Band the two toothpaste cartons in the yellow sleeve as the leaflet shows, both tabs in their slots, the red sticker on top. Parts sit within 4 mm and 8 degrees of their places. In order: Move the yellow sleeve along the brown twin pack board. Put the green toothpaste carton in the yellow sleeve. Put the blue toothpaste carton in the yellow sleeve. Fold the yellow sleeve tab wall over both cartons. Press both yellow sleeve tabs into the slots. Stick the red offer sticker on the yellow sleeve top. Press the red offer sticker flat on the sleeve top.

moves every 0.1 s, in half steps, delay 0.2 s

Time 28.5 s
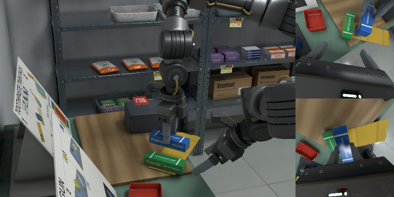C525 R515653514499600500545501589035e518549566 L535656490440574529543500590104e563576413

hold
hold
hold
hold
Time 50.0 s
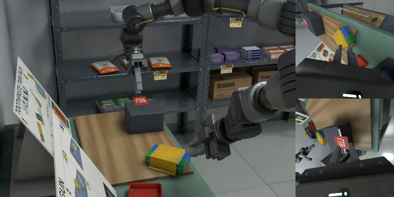C525 R490646587514577437483564575027e540566616 L529648492451571551508561422017e565558406

R503514489
R502500493
R501490496500500500473
R501488497
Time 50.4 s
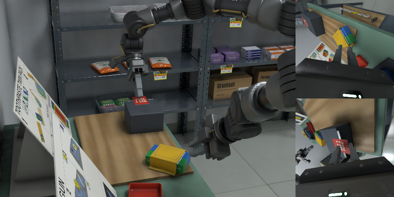C525 R491650584514577437483564575027e540568617 L529648492451571551508561422017e565558406

hold
hold
hold
hold
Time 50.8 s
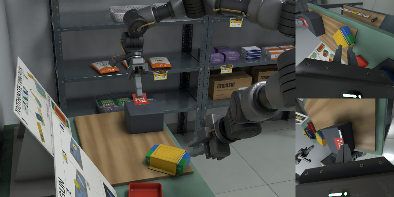C525 R491648584514576437483564575000e541568618 L529647492451571551508561421017e565558406

hold
hold
hold
R499494498 L500498500497506505500
R501488496 L499498503492516509500
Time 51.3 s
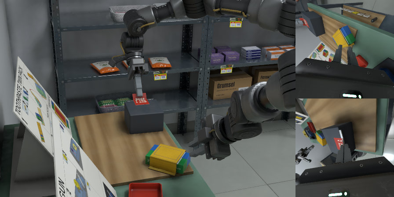C525 R491648584514576437483565574000e541568618 L529648492451571551508561422017e565558406

R501472489 L496494506485530518500e500500500
R504462486 L492492509479540526500e501504496
R507450477501498502500 L491490511474552536500e500498500
R510448467503494501500 L490490514472560541500e501506496
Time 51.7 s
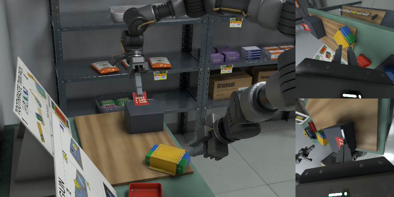C525 R491646583514576437483564575000e541566618 L528647493452571552495557418017e565558406

R516454448505486503500 L488490515468562544500
R521468430506480504500 L487490513468562544500e500500500
R527486411509470508500 L489490512473556540500e501506496
R534498400509466508500 L491492509478548537500
